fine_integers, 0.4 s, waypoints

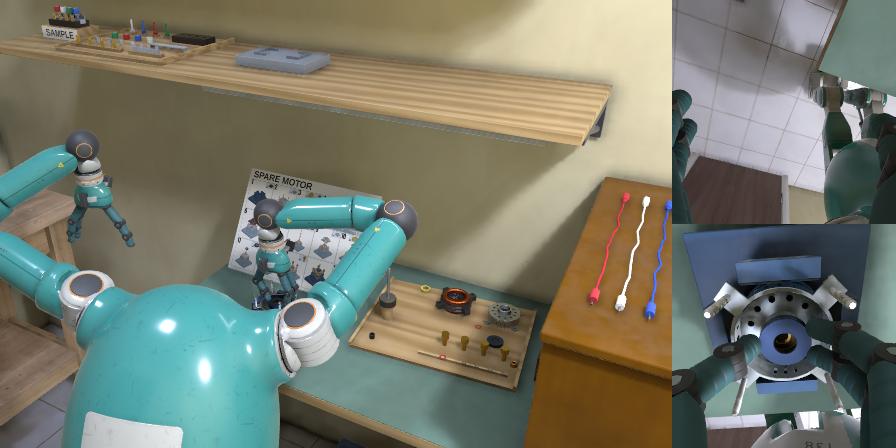R 386 -68 936, 0 -2 -100, -29 -96 2, 33, tips 0 -25 146, 12 24 146, -12 25 147. L 320 341 1095, 0 0 -100, 0 -100 0, 126, tips 0 75 145, 12 -74 147, -12 -74 147. Camera -834 -500 1815, 86 20 -46, 22 -98 0
38575,-6804,93643,30887,-4511,89,3262,0,-2545,14561,1151,2364,14639,-1151,2491,14688,31990,34126,109469,-31414,0,2,12610,0,7514,14545,1152,-7404,14655,-1152,-7405,14655

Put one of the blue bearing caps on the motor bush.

38680,-6741,93455,30820,-4521,-108,1789,0,-2113,14543,1152,2164,14639,-1151,2024,14664,31976,34158,109468,-31416,-45,1,12610,0,7514,14544,1151,-7404,14655,-1151,-7405,14655
